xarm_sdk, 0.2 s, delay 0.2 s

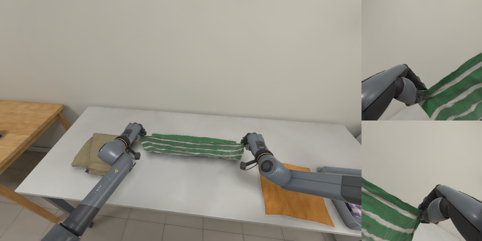R 638 -231 1008, 57 11 -81, 82 0 57, 0, tips 11 44 123, 24 49 124, 6 55 127, -13 47 121. L 633 261 1009, 55 -13 -82, -82 6 -56, 0, tips 14 -41 124, 24 -52 125, 6 -51 125, -13 -48 121. Base. Head 7 43. Camera 132 10 1595, 73 9 -68, 12 -99 0
right.set_servo_cartesian([637.6, -231.4, 1008.5, 144.9, -5.5, 93.7])
right.set_gripper_position(0)
right.move_thumb(11.2, 44.3, 123.2)
right.move_index(23.6, 48.6, 124.2)
right.move_middle(5.6, 55.4, 127.5)
right.move_ring(-12.6, 47.4, 120.8)
left.set_servo_cartesian([632.9, 261.0, 1009.4, -145.6, -4.2, -97.0])
left.set_gripper_position(0)
left.move_thumb(14.1, -41.2, 123.5)
left.move_index(23.9, -52.1, 125.4)
left.move_middle(5.6, -51.4, 125.1)
left.move_ring(-12.6, -47.9, 121.4)
base.move(0.0, 0.0, 0.0)
head.move(6.9, 43.0)

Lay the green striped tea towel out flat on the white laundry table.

right.set_servo_cartesian([599.1, -231.6, 974.7, 142.4, -4.7, 93.6])
right.move_thumb(20.9, 74.2, 109.0)
right.move_index(22.6, 32.2, 116.2)
right.move_middle(5.6, 41.0, 120.3)
right.move_ring(-13.0, 47.4, 120.8)
left.set_servo_cartesian([593.8, 260.0, 975.1, -143.4, -3.1, -97.6])
left.move_thumb(21.3, -70.4, 109.5)
left.move_index(22.8, -33.0, 117.1)
left.move_middle(5.6, -42.7, 120.4)
left.move_ring(-12.7, -48.2, 121.4)
